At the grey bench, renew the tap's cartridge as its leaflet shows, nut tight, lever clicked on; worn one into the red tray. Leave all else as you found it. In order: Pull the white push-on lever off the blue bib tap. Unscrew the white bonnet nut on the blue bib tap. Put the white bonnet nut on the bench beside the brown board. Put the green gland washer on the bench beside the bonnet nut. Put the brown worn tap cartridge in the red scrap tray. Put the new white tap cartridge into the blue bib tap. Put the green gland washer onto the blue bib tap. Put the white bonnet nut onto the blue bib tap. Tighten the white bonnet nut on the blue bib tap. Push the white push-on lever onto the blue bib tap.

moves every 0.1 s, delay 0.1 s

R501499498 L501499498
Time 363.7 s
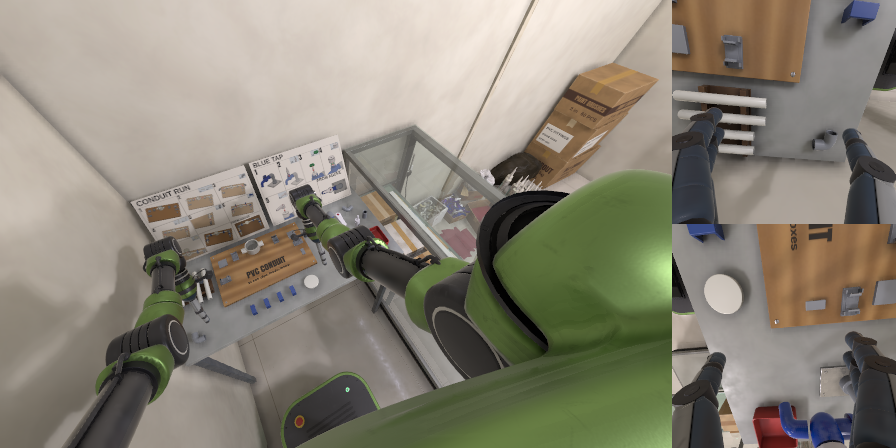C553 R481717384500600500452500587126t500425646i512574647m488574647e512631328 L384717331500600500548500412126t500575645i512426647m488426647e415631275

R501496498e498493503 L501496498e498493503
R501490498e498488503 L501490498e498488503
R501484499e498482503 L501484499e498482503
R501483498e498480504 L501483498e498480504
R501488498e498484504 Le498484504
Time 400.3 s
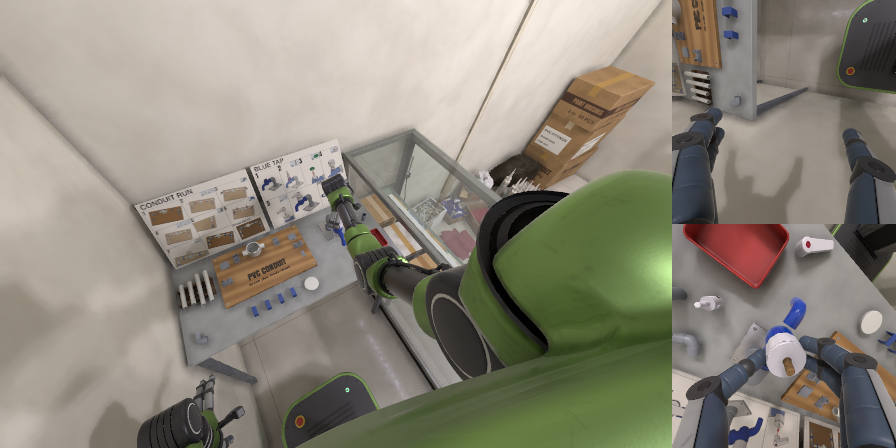C553 R503711411494599485466483407036t500472645i512526647m488526647e527642322 L427698253479590538543543421126t500575645i512426647m488426647e472641170

Rt500496500i500504500m500504500
hold
Rt500499500i500504500m500503500
R500499499500501500500t500499501i500502500
R500499499500508500500
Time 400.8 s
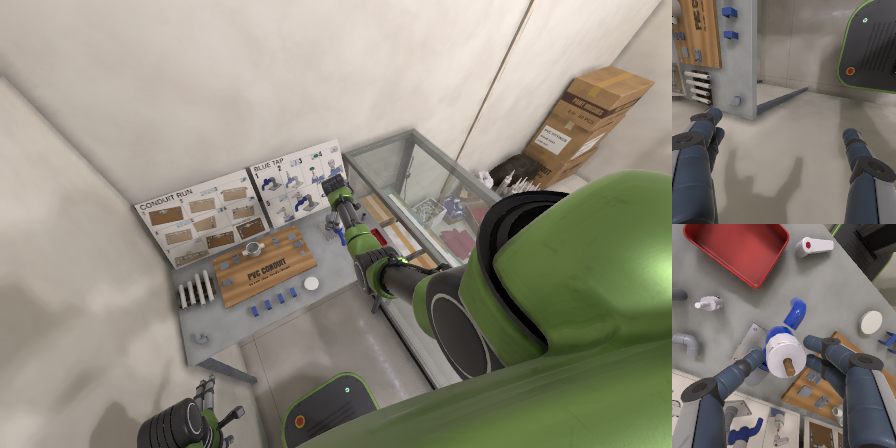C553 R503711411494599485466483408043t500469645i512530647m488530647e527642322 L427698253479590538543543421126t500575645i512426647m488426647e472641170

R501499498500518500500
R501499498500533500500
R501498498500547500500
R501498498500559500500
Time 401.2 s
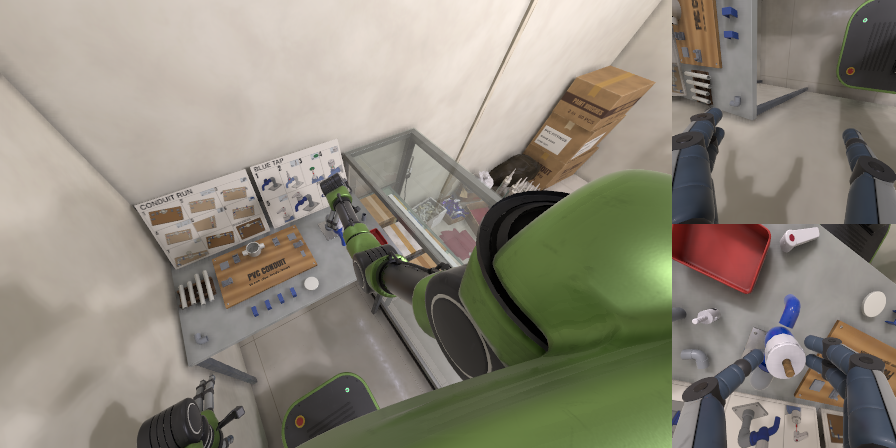C553 R503711411489599487437483424045t500469646i512530647m488530647e525640324 L427698254479590538543543421126t500575645i512426647m488426647e472641170

R501499498500566500500
R501499498500569500500
R501499498500570499500
R501498498499570499500
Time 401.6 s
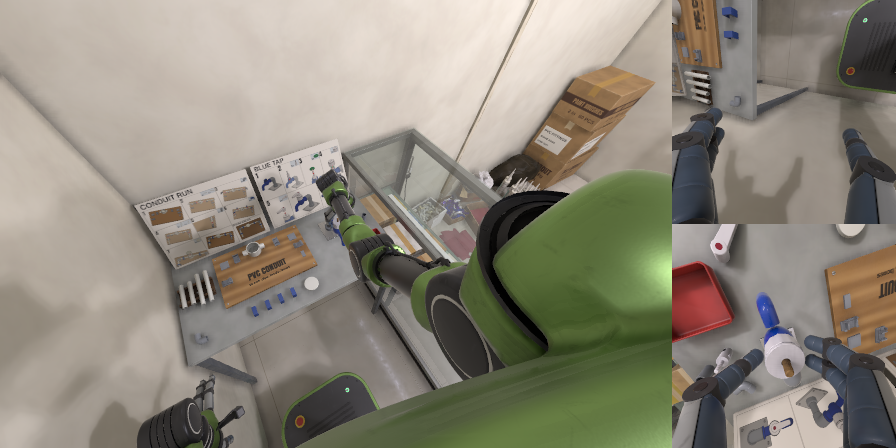C553 R503711411482598500402482493045t500469646i512530647m488530647e523635330 L427698253479590538543543421126t500575645i512426647m488426647e472641170

R501499497499571500500
R500498497499571500500
R500499497499570500500
R499498498499570500500
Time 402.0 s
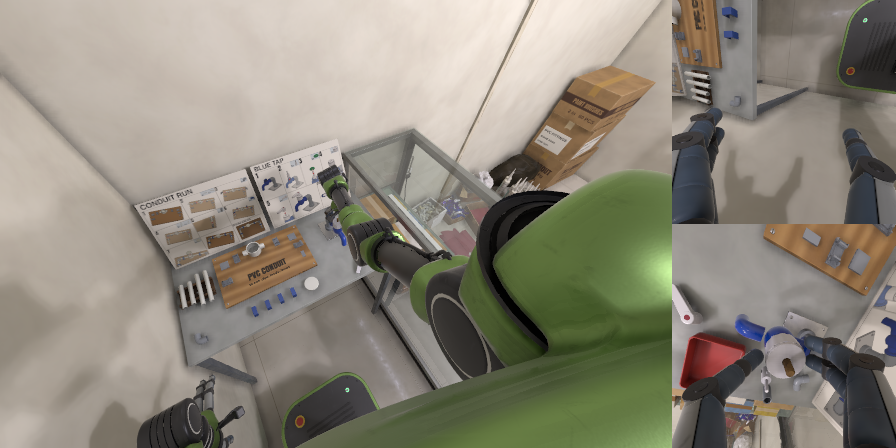C553 R502711410488598513431483570045t500469646i512530647m488530647e522629336 L427698253479590538543543421126t500575645i512426647m488426647e472641170

R499498498500570500500
R499499498500570500500
R499499498500570500500
R499499499500570501500
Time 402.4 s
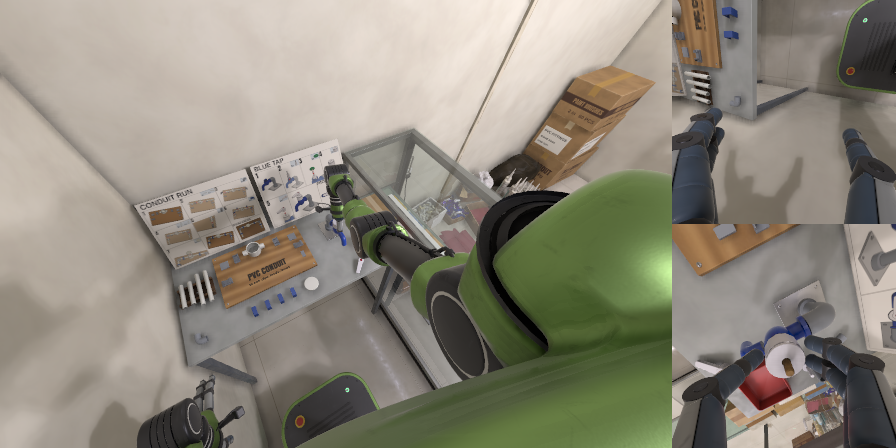C553 R502711410502598518506482598045t500469646i512530647m488530647e525628338 L427698253479590538543543421126t500575645i512426647m488426647e472641170

R499499499500571501500
R500499499500571501500
R499499500500570501500
R499499500500570501500
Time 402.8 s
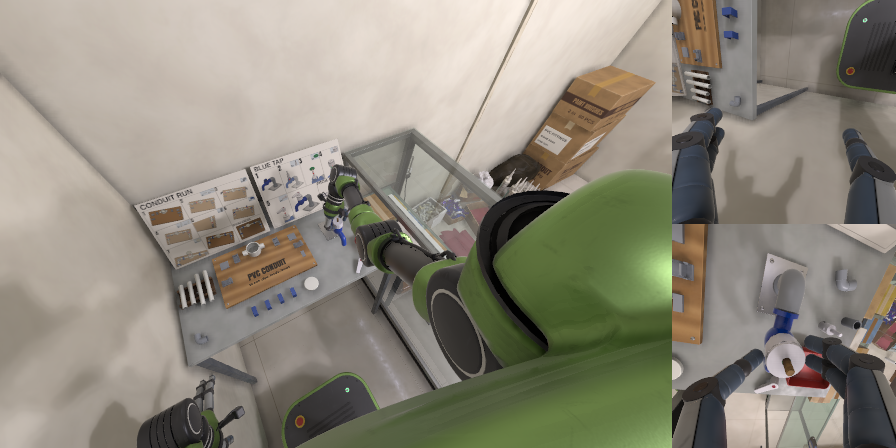C553 R502711411514598510578482559045t500469646i512530647m488530647e528633333 L427698253479590538543543421126t500575645i512426647m488426647e472641170

R500499500500570501500
R500499500500567501500
R500499500500561500500
R500499500501548500500
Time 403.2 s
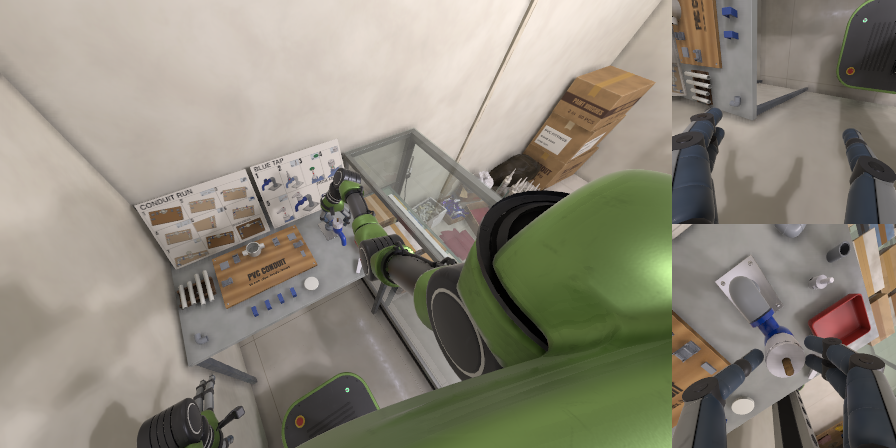C553 R502711411517599496597483484045t500469646i512530647m488530647e530639327 L427698253479590538543543421126t500575645i512426647m488426647e472641170

R500499499501535500500
R500499500501519500500
hold
R500499499500502500500
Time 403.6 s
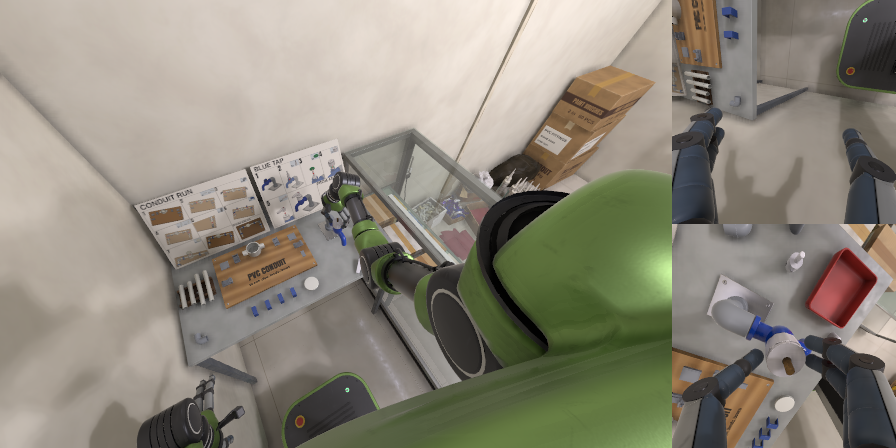C553 R502711411515599492587483454045t500469646i512530647m488530647e530641325 L427698254479590538543543421126t500575645i512426647m488426647e472641170

hold
hold
Rt500505500i500495500m500496500
Ri500494500m500495500
Rt500505500m500495500
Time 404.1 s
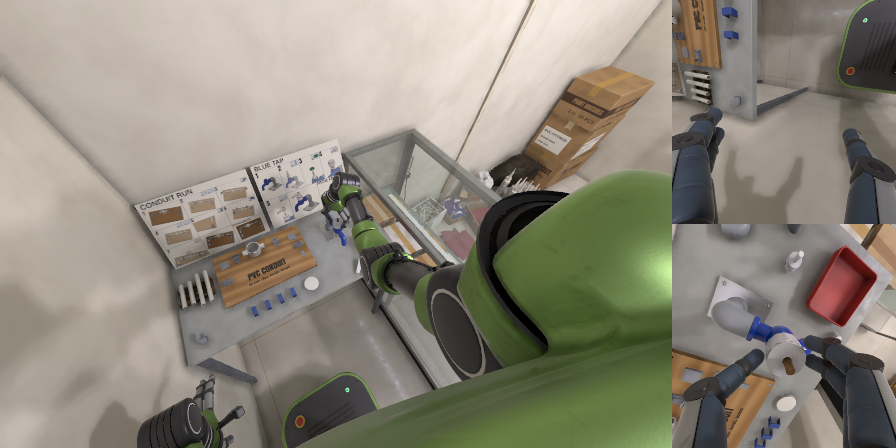C553 R502711411515599492587483454038t500472646i512526647m488527647e530641324 L427698254479590538543543421126t500575645i512426647m488426647e472641170

Rt500501500i500494500m500495500
Ri500499500m500498500
Rt500512496i500491497m500492497
Rt500523491i500483494m500484495
Rt500531486i500476491m500477492
R500499499500498500500
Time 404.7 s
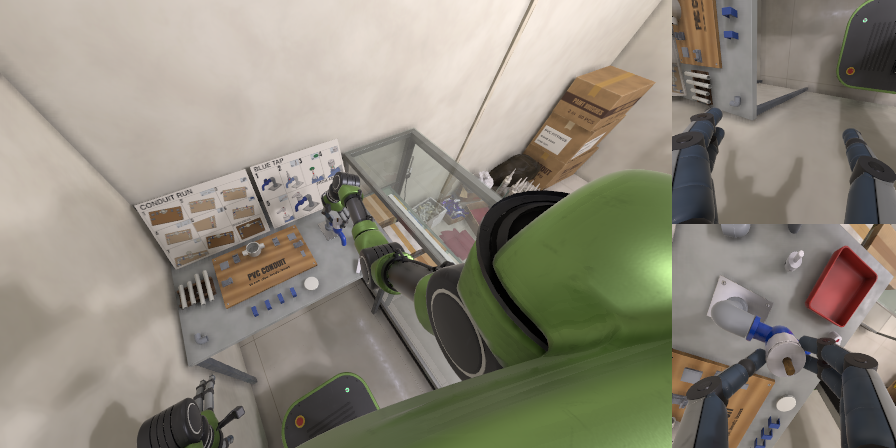C553 R502711411515599492587483454032t500475644i512524647m488524646e530641324 L427698253479590538543543421126t500575645i512426647m488426647e472641170

R500499498500492500500t500528488
R501498498500482500500
R501498498500466500500m500478492
R501498497500452500500
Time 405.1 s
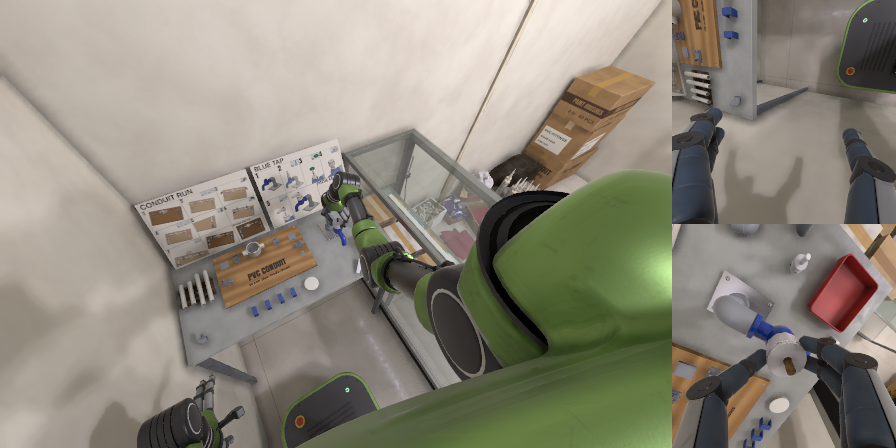C553 R502711411516599494594483471032t500475644i512524646m488524646e530640326 L427698253479590538543543421126t500575645i512426647m488426647e472641170

R501498497500442500500
R501498497500437500500
R502498497500435500500
R502498498500434501500
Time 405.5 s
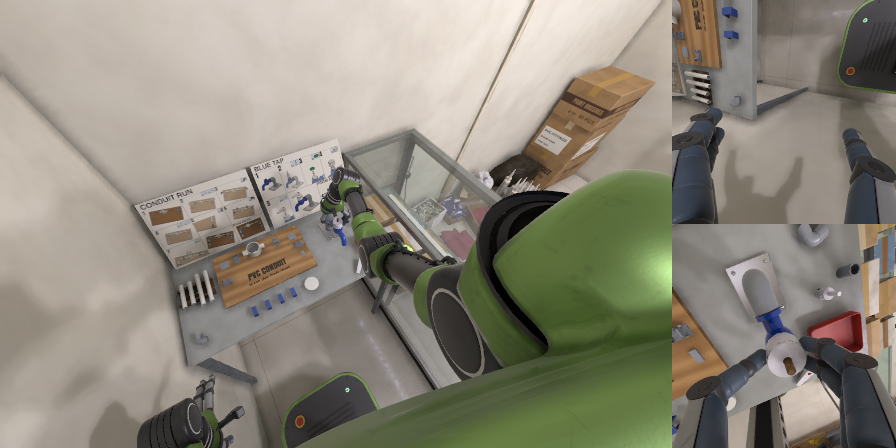C553 R502711410516598507590482541032t500475644i512524647m488524646e529635331 L427698253479590538543543421126t500575645i512426647m488426647e472641170

R502498498499434500500
R502498498499434500500
R502498499499434500500
R502498499500434500500
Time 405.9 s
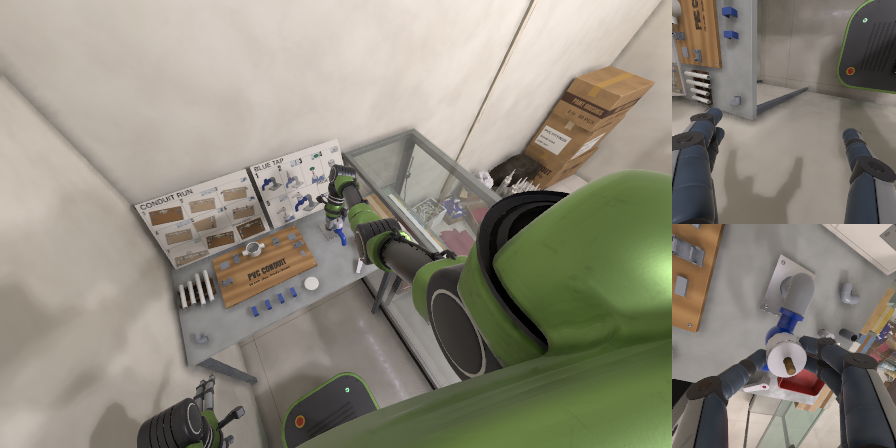C553 R502711410504599517524483595032t500475644i512524646m488524646e526629337 L427698254479590538543543421126t500575645i512426647m488426647e472641170

R502498499500434500500
R502498500500434499500
R502498500500434499500
R502498500500434499500
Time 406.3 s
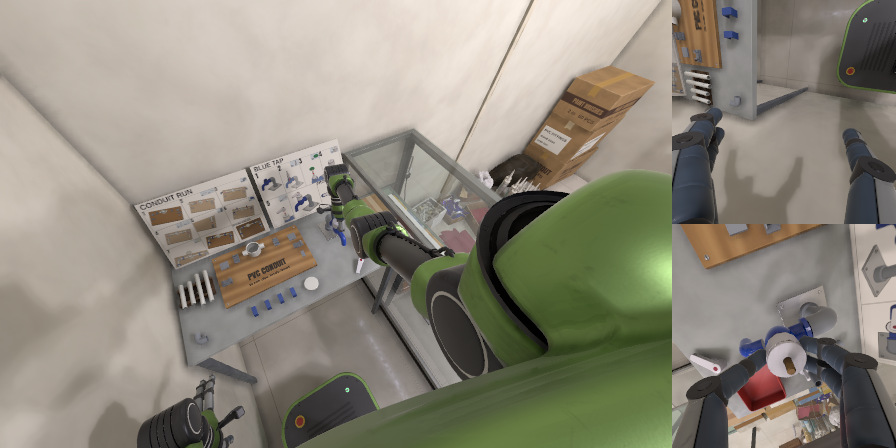C553 R502711410492598515458483589032t500475644i512524646m488524646e523627338 L427698254479590538543543421126t500575645i512426647m488426647e472641170

R501498501500434499500
R501498501500434499500
R501498501501434499500
R500498501501433500500
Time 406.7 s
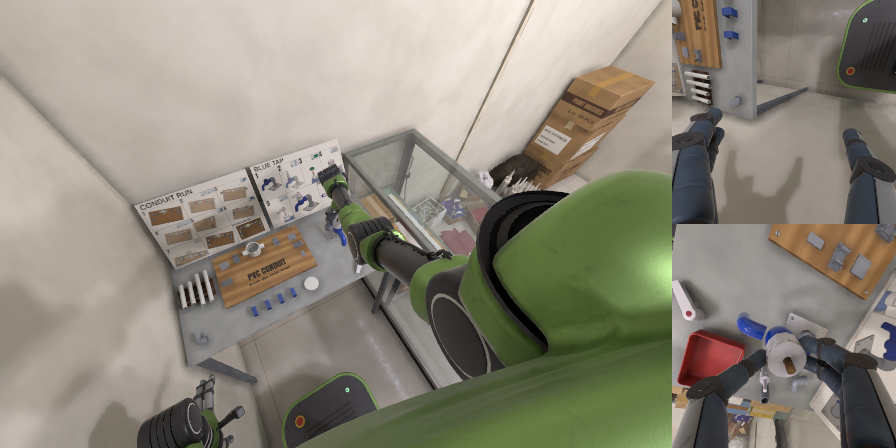C553 R503711411484599505407483533032t500475644i512524647m488524646e522631334 L427698253479590538543543421126t500575645i512426647m488426647e472641170

R500498501501433500500
R499498500501434500500
R499498500501434500500
R499498500501435500500
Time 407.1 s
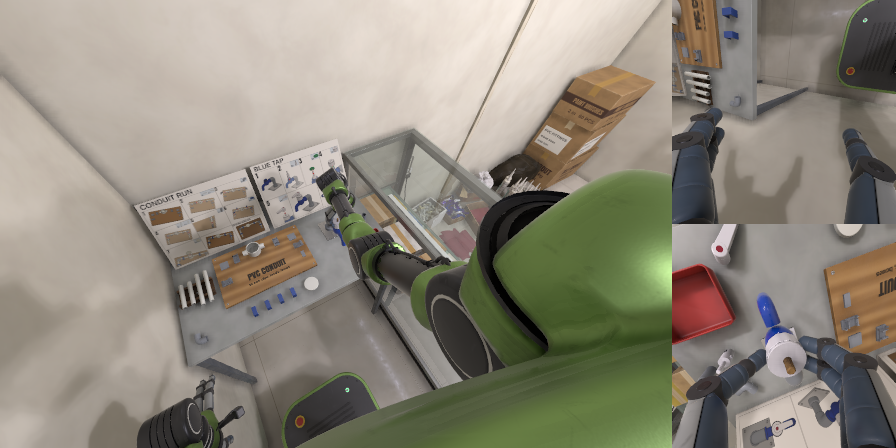C553 R503711411484598492412482457032t500475644i512524647m488524646e524637327 L427698253479590538543543421126t500575645i512426647m488426647e472641170

R499498499501439500500
R499498499502446500500
R499496499502461500500
R500495499501476500500
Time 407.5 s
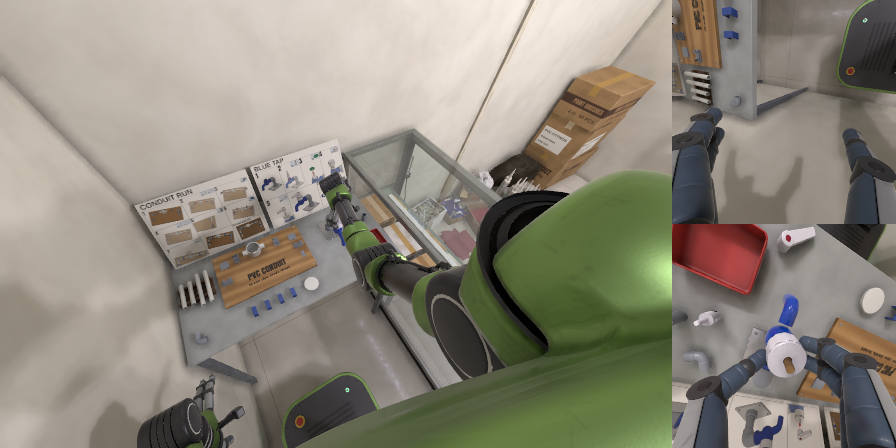C553 R503710411493599485457483412032t500475644i512524646m488524646e526641323 L427698253479590538543543421126t500575645i512426647m488426647e472641170

R500495499500488501500
R500497499500495501500
hold
Rt500527489i500476491m500478492
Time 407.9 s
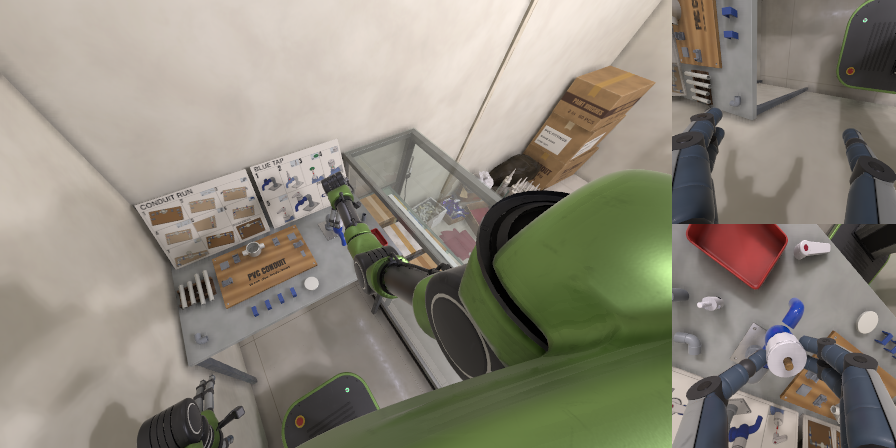C553 R503709411494599484466483407032t500475644i512524646m488524646e527642322 L427698254479590538543543421126t500575645i512426647m488426647e472641170

hold
R500497499
R500487499
R499474496
R495463483500495500500
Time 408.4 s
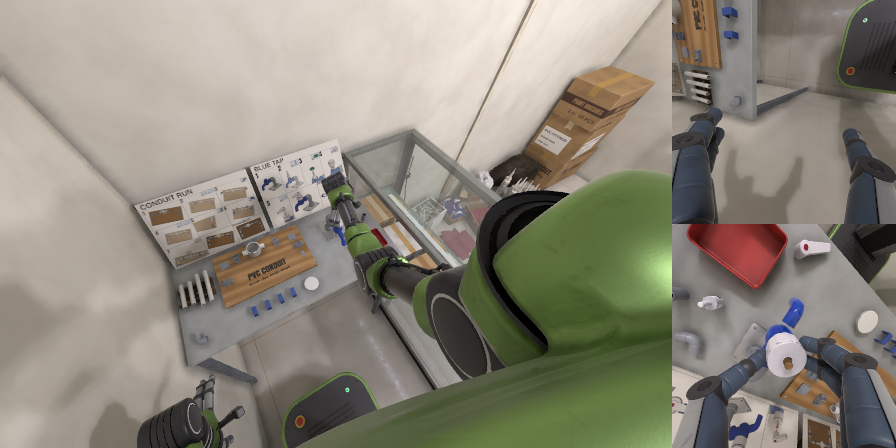C553 R502707411494599484466483407032t500475644i512524646m488524646e527642321 L427698253479590538543543421126t500575645i512426647m488426647e472641170

R488461466501489500500
R481476445501482501500
R477497433501479501500
R478523433501479501500
